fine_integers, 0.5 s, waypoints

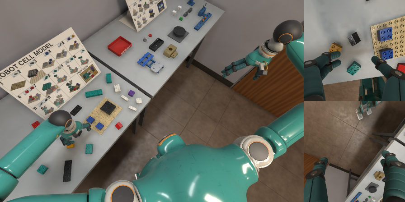R 333 -383 344, 1 0 -100, 40 92 0, 126, tips 0 -75 146, 12 74 147, -12 74 147. L 357 381 67, 0 1 -100, 34 -94 -1, 74, tips 0 51 145, 12 -40 142, -12 -40 142. Base. Camera 96 189 875, 38 -24 -89, -32 -94 12
33304,-38288,34433,6440,30655,36,12610,0,-7491,14557,1152,7365,14673,-1151,7365,14673,35691,38053,6684,-30840,-5396,-34,7372,0,5087,14534,1151,-4002,14163,-1152,-3989,14158,0,0,0

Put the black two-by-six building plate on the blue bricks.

33343,-38302,34395,6441,30662,23,12610,0,-7487,14560,1152,7360,14675,-1152,7360,14675,27595,43670,4478,-31367,-138,-34,5062,0,3569,13323,1152,-3155,13016,-1152,-3205,13025,3,-1,0
